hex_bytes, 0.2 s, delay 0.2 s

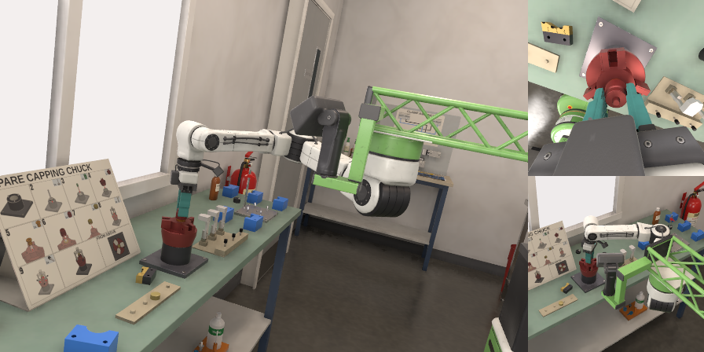R -173 399 1257, 0 100 -1, -29 1 96, 31. Base. Camera 564, 3 20 98, 99 -17 0

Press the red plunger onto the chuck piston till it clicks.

8057FC801800800800FFB800800800
